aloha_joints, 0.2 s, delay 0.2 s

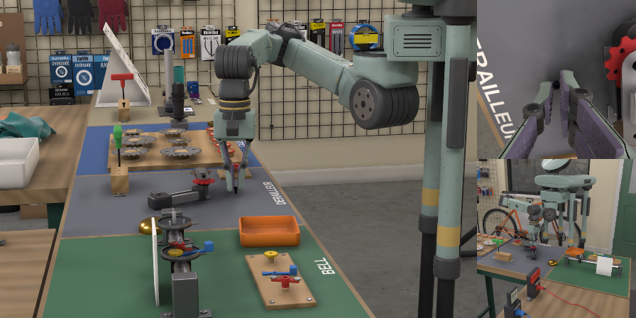R joints 52 104 -78 136 -71 88 -8, 529 102 28, 0 0 -100, 100 6 0, 7. Torso joints 611. Base. Camera 309 1680 452, 13 -96 -23, -99 -13 -1
[0.915, 1.823, -1.358, 2.380, -1.245, 1.531, -0.148, 0.06, 0.611, 0.000, 0.000, 0.000]

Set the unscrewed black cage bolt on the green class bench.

[0.915, 1.823, -1.360, 2.381, -1.247, 1.530, -0.147, 0.15, 0.611, 0.000, 0.000, 0.000]
